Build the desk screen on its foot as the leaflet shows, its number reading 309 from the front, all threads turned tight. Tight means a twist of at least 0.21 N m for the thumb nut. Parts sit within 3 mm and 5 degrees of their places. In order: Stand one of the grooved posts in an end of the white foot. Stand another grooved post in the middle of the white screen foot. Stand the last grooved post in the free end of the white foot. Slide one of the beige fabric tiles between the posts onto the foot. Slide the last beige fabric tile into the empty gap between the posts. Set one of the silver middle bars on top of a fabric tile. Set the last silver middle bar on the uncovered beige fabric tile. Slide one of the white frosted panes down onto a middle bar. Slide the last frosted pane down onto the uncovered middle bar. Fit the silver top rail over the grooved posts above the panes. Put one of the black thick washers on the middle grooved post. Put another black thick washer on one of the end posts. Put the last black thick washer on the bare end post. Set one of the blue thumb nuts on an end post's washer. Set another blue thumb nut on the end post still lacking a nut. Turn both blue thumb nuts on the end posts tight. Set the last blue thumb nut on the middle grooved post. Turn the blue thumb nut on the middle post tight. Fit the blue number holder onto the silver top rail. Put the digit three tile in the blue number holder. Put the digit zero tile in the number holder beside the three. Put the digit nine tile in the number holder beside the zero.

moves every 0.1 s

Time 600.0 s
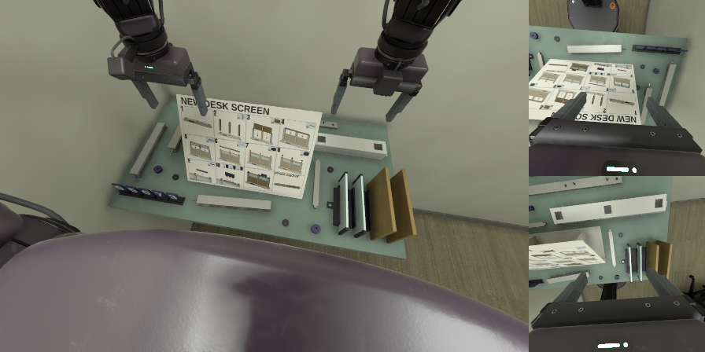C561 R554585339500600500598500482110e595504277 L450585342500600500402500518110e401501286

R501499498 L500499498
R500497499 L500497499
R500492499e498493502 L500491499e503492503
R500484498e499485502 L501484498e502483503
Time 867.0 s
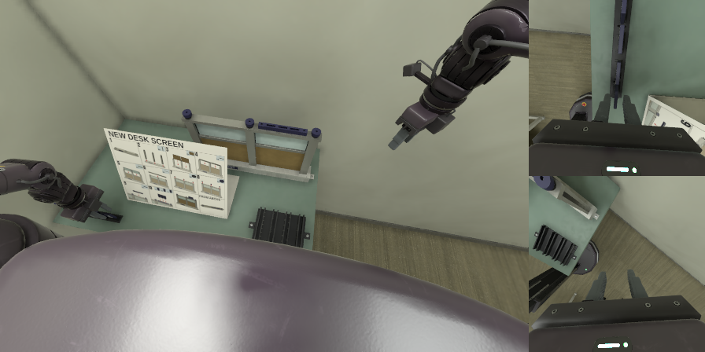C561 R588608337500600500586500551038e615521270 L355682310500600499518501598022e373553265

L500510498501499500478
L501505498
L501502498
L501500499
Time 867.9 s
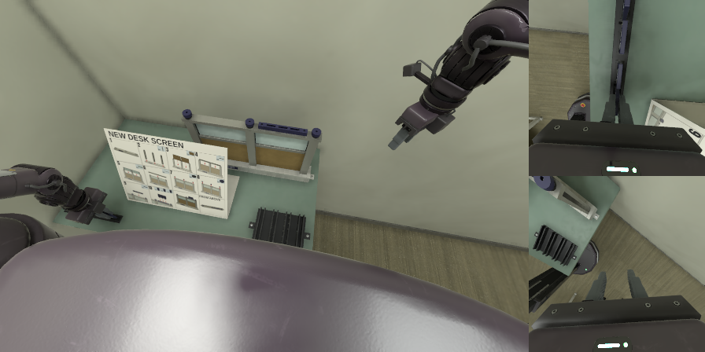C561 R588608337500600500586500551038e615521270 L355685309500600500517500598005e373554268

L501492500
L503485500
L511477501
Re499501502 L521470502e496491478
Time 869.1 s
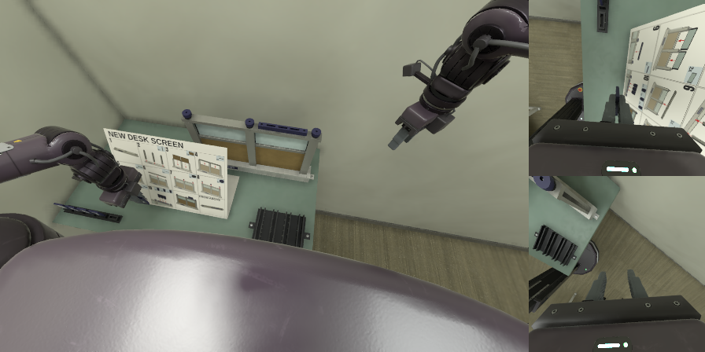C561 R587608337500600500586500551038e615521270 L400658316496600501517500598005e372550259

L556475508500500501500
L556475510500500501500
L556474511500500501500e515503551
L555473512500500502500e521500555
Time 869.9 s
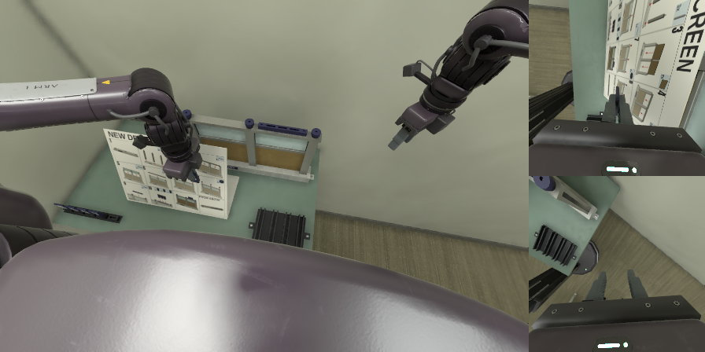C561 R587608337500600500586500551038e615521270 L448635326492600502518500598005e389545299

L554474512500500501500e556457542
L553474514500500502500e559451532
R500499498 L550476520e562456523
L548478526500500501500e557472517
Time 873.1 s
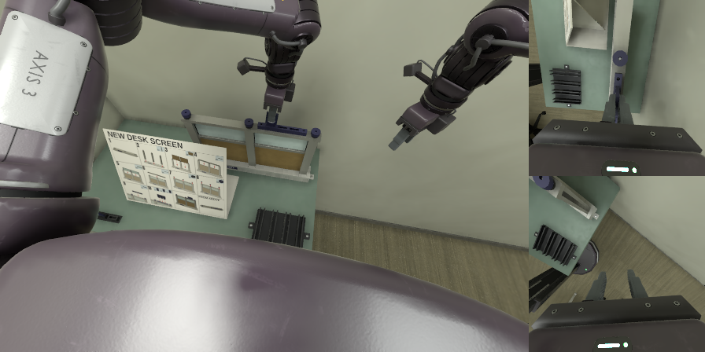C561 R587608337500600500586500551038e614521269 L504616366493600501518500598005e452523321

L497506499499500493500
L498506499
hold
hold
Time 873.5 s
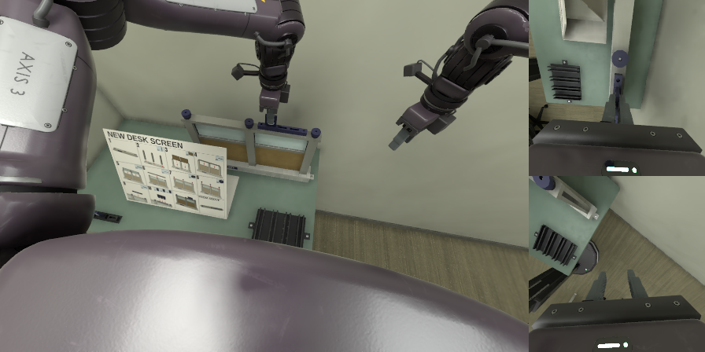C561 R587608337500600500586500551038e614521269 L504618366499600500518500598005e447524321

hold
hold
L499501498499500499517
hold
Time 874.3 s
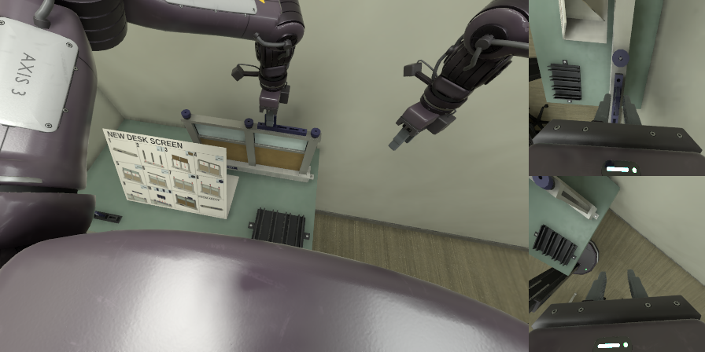C561 R587608337500600500586500551038e614521269 L504619365499600500518500598022e447524322

L498498499
L498493499
L497486498
L493478497
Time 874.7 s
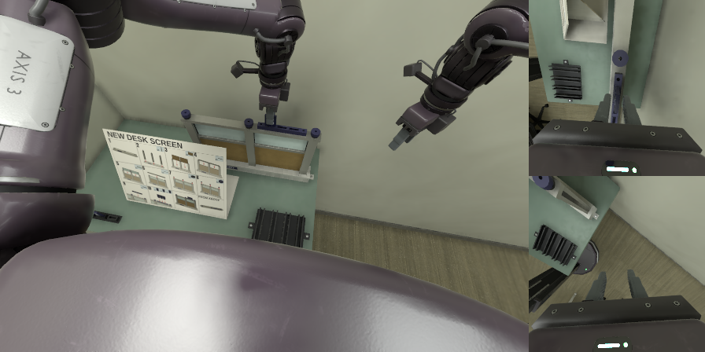C561 R587608336500600500586500551038e614521269 L504617365499600500518500598022e446523321

L487474494e491484494
L476480489
L463489485
L452501482
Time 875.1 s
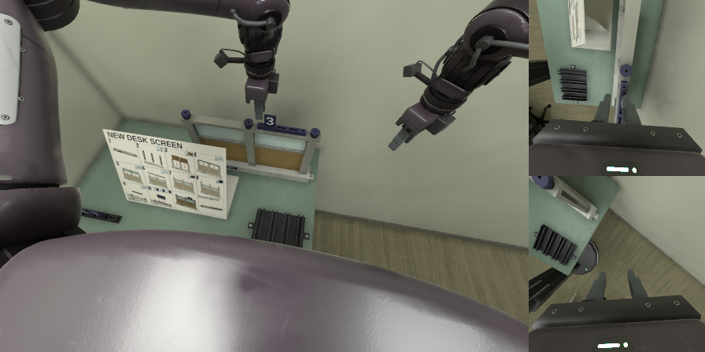C561 R587608337500600500586500551038e614521269 L493608361499600500518500598022e435517318

L446508480
L445512478e453503486
L445512478e455504483
L446512477e455508480
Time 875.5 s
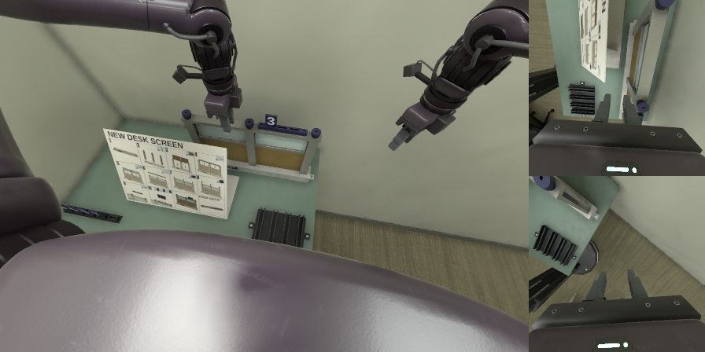C561 R587608337500600500586500551038e615521269 L474612353500600500518500598022e413518311

L447512478e457511478
L447515480e460514476
L447518481e462517474
L448522482e465522474
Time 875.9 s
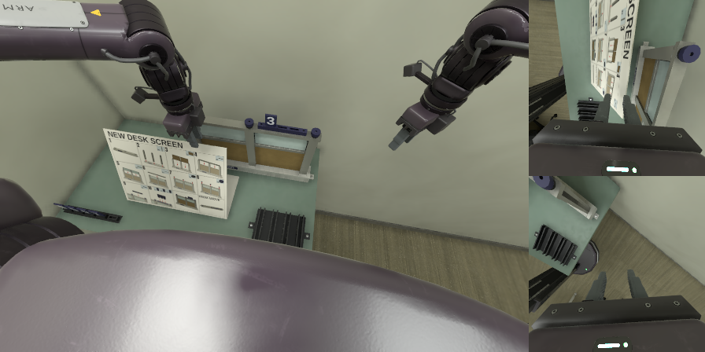C561 R587608337500600500586500551038e615521270 L447619344500600500518500598022e394524299

L449524484e466531473
L449526486e469536471
L449526486e473537468
L450526485e478536467
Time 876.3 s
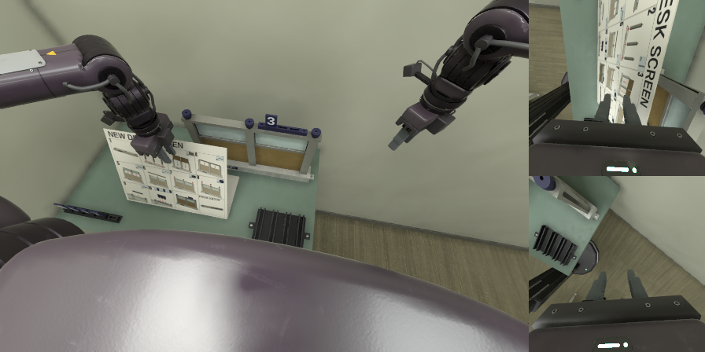C561 R587608337500600500586500551038e615521270 L425631337500600500518500598022e379540284

L450526485e482529466
L450526486e488521468
L450525486e491516471
L449525486e493511474
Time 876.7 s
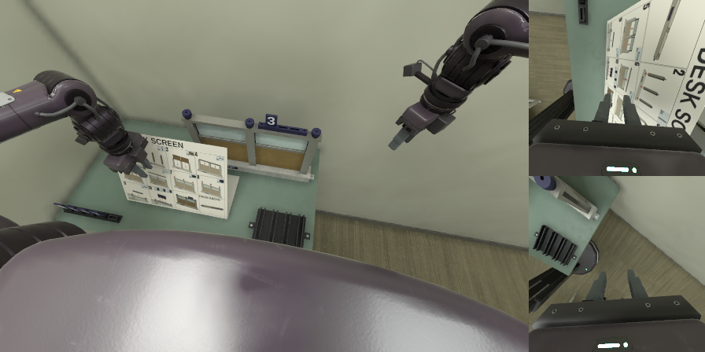C561 R588608337500600500586500551038e615521270 L403643331500600500518500598022e373551268

Re498499502 L449524486e496504478
L448522487
L445521486
L446519486
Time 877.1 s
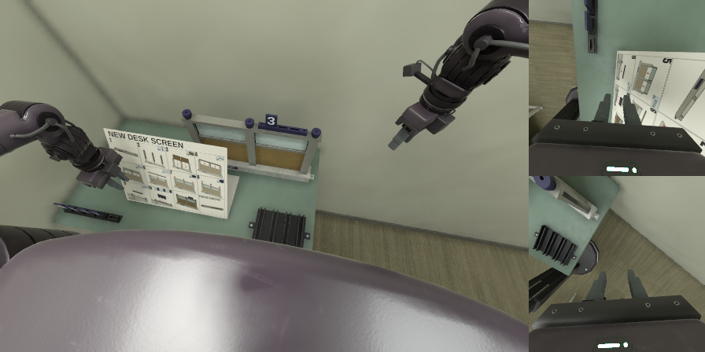C561 R588608337500600500586500551038e615521270 L379653326500600500518500598022e372553259

L448519486
L447519486
L448518487
L447518487
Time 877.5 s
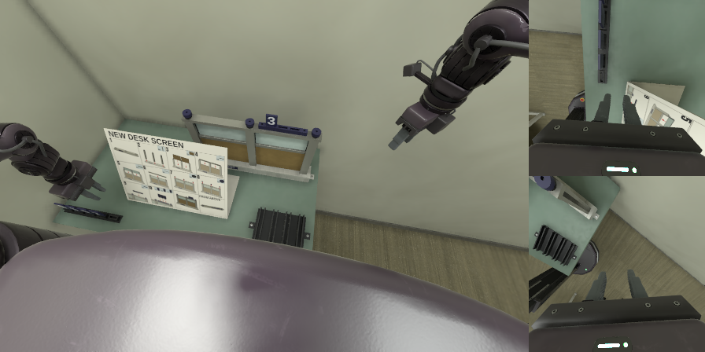C561 R588608337500600500586500551038e615521270 L356662320500600500518500598022e372552259

L448518487
L453517488
L461514490
L473510492
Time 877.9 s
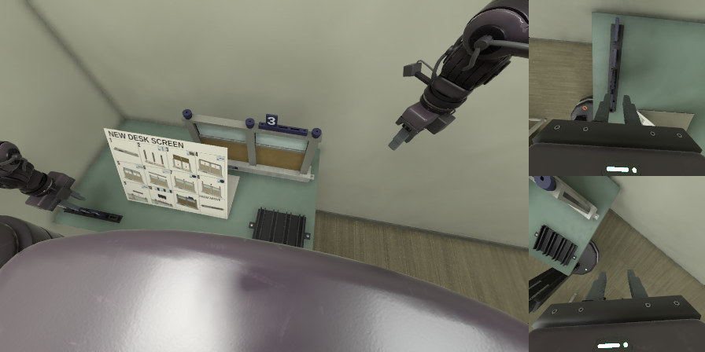C561 R588608337500600500586500551038e615521270 L335670315500600500518500598022e374553268

L485505495
L494502497
L499499498
hold
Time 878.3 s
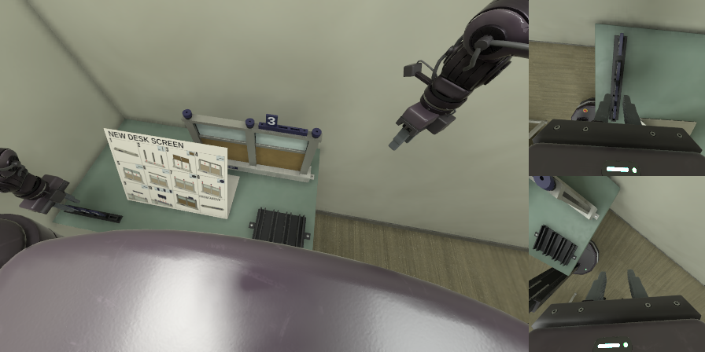C561 R588608337500600500586500551038e615521270 L331672313500600500518500598022e374554271

hold
hold
hold
L502499499
L503499499
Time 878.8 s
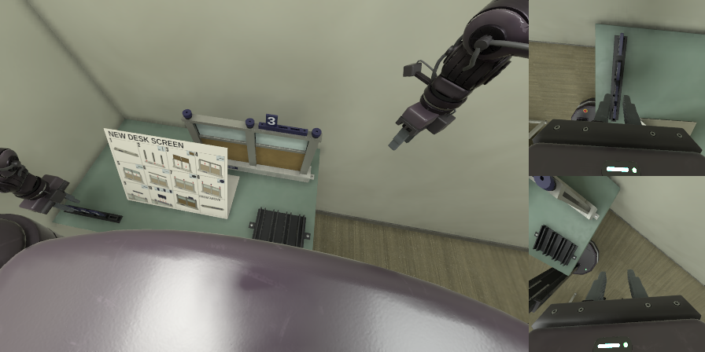C561 R588608337500600500586500551038e615521270 L331672313499600500518500598022e374554271

L503498498
L502498498
hold
hold
L501501499
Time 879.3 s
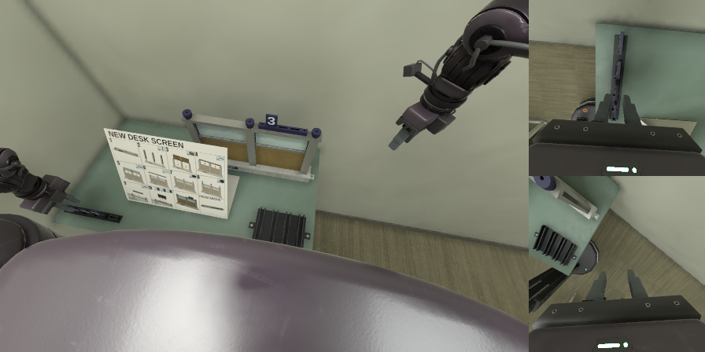C561 R588608337500600500586500551038e615521270 L331672313499600500518500598022e374554271

L501505499
L501511498
L501515499
L500518499e506514514
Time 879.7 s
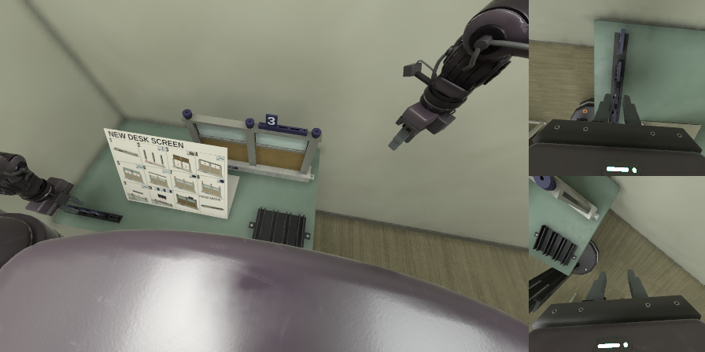C561 R588608337500600500586500551038e615521270 L331676313500600500518500598022e375556274

L501518499500501500500e506516512
L501515497e505515509
L501510500501500500478
L501505498
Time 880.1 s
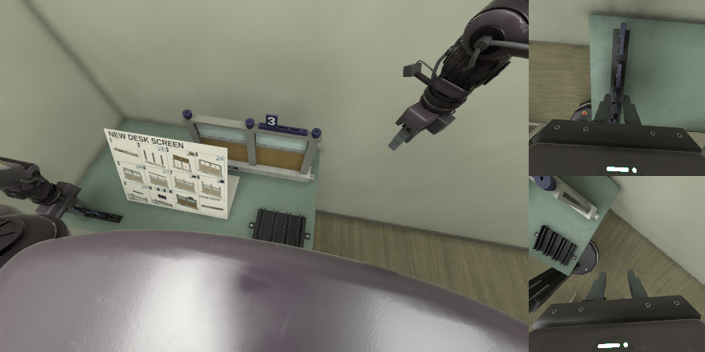C561 R588608337500600500586500551038e615521270 L331684313500600500518500598022e377562277

L502502499
L501500499500500500500
hold
hold
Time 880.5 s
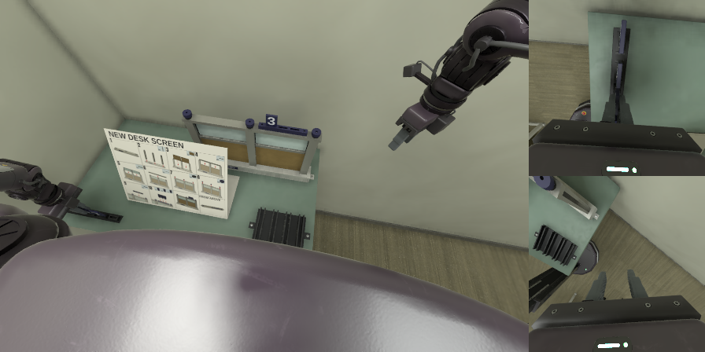C561 R588608337500600500586500551038e615521270 L331685313500600500519500598005e378563278

hold
hold
L500492498
L500484499
L502471499
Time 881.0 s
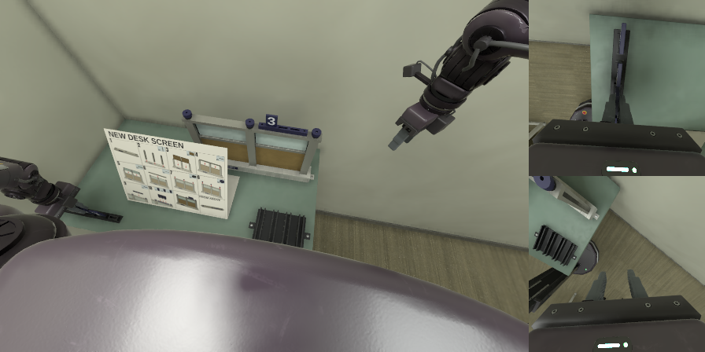C561 R588608337500600500586500551038e615521270 L331682313500600500519500598005e377560276

L506460499
L517457500500500500500
L528461502
L541469504
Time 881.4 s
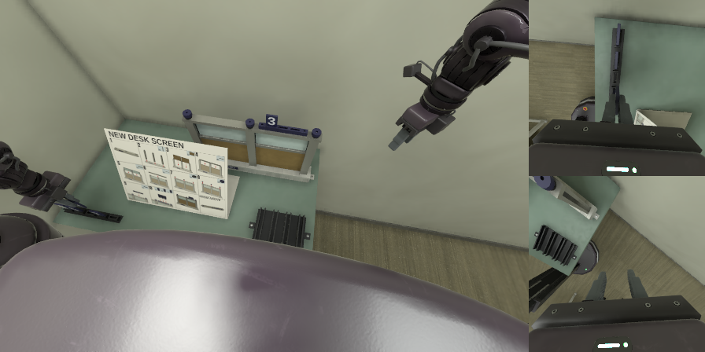C561 R588608337500600500586500551038e615521270 L338665314499600500518500598005e372551263

L552476506500500501500
L558481507
L559483507500500501500e499501491
L560483507e500503496
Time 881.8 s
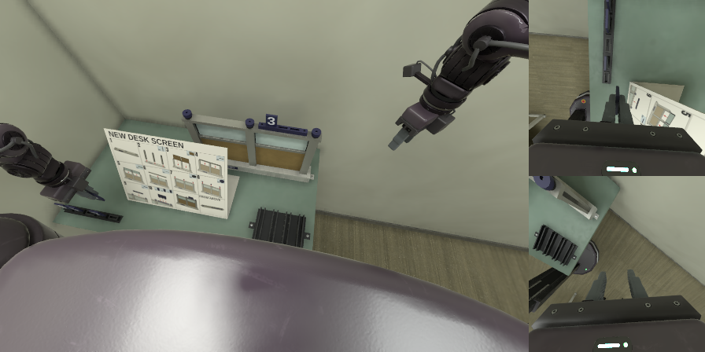C561 R588608337500600500586500551038e615521270 L361656318497600501518500598005e371549254

L559483506500500501500e500503503
L559483506
L559483507500500501500
L558481508
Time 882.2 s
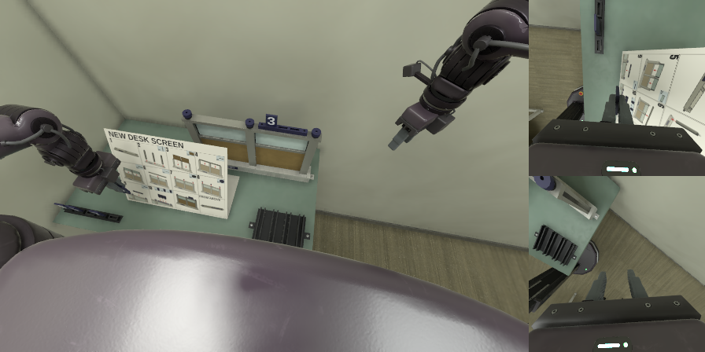C561 R588608337500600500586500551038e615521270 L387649322495600501518500598005e371550256

L559480509500500501500
L558478510
L555478510500500501500
L545481508
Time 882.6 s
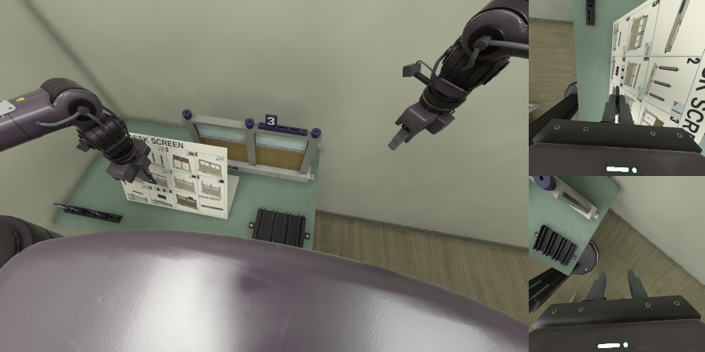C561 R587608337500600500586500551038e615521270 L411640327494600501518500598005e373551270

L537485507
Re499500501 L533486505500500500500e512493532
Re498499502 L537484506500500501500e517483538
L547478510e527474547
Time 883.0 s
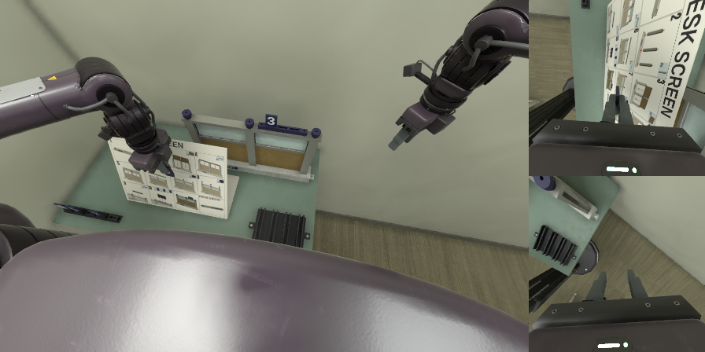C561 R588608337500600500586500551038e615521270 L425634330493600501518500598005e378548283

L555477511500500502500e536465552
L556476511e544458548
L556476512500500501500e551453541
L556477512500500501500e556456534
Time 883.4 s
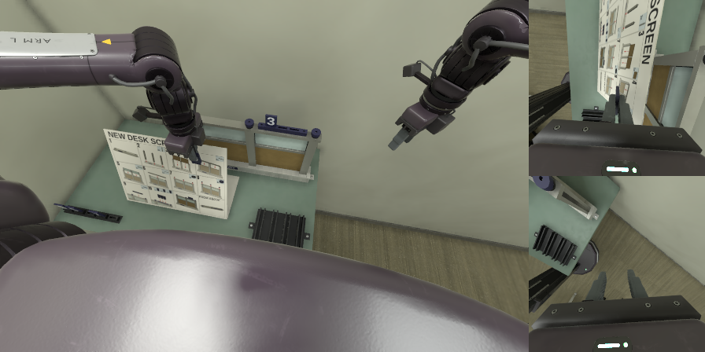C561 R587608337500600500586500551038e614521270 L451623336490600501518501598005e396530303

L555478513501500501500e558465527
L554480516501500501500e557477523
L554483520e560481519
L553485523500500501500e562484514
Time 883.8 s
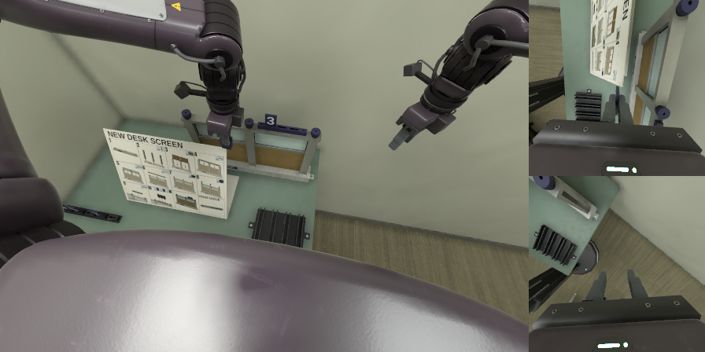C561 R587608337500600500586500551038e614520270 L475614344488599502518500598005e421517314

L553484524e562491511
L553485524501500501500e561497507
L552486523e565496500
L550488522501500501500e567500495
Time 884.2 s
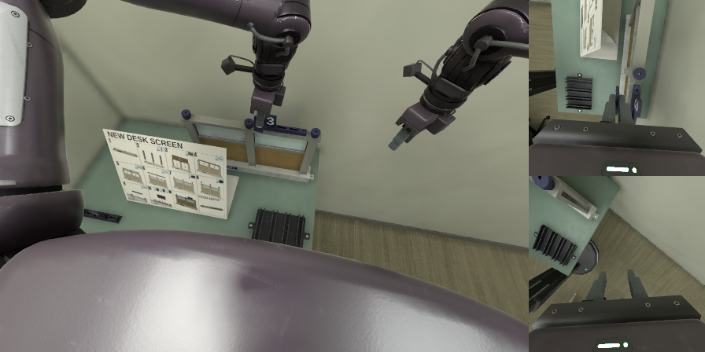C561 R587608337500600500586500551038e614520269 L499608355486599502518501598005e448513316

L544492519e560509495
L534501515e548516497
L521507510
L508509505501500500500
